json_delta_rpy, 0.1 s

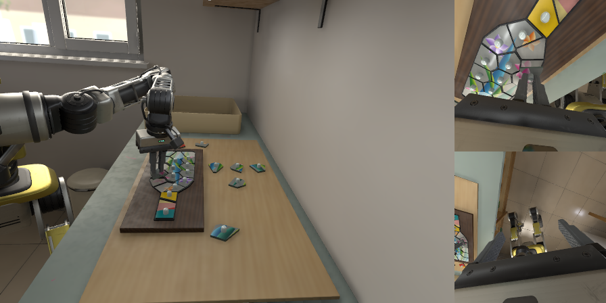R 320 -118 331, 0 0 -100, 0 -100 0, 110. L 184 385 69, -20 0 -98, -9 -100 2, 12. Base. Camera 848 118 431, -72 57 -39, 60 80 7

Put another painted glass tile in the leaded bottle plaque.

{"left": {"position": {"x": 1.1, "y": -0.4, "z": -6.5}, "rotation": {"roll": 0.2, "pitch": 0.3, "yaw": -0.7}, "grip": 0.00}}
